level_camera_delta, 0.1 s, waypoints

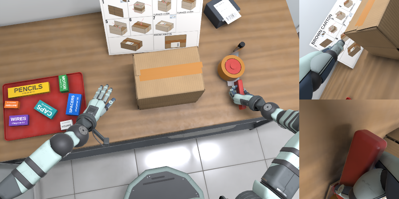R 406 1197 366, 10 53 84, -93 36 -12, 14, tips 14 26 104, 17 50 105, 4 55 105, -10 48 100. L -166 1011 228, 4 99 16, -29 16 -94, 25, tips 46 -87 63, 23 -121 81, 4 -129 86, -14 -120 84. Base. Camera 1222, 1 97 26, 100 -1 0

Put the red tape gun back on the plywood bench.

R498498500501500499486t497525489i500492496m501485493r500496498 L500500500501500499499t500500500i500500500m500500500r500498497 B500500500
